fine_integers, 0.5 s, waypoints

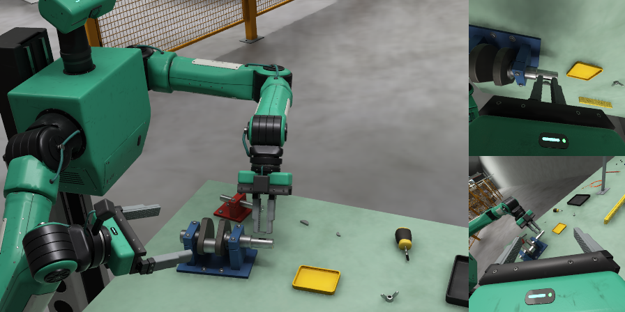R 501 -492 268, 57 77 -29, 74 -63 -24, 110. L 576 -212 94, 5 -51 -86, 100 8 1, 17. Camera 961 -1307 918, -32 81 -48, 94 32 -9
50083,-49206,26776,-19715,-6975,-12881,11000,57561,-21220,9360,18371,19765,-4949,1715

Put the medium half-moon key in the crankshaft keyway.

50121,-49103,26784,-19715,-6988,-12891,11000,57655,-21534,8216,18359,19765,-4950,1064
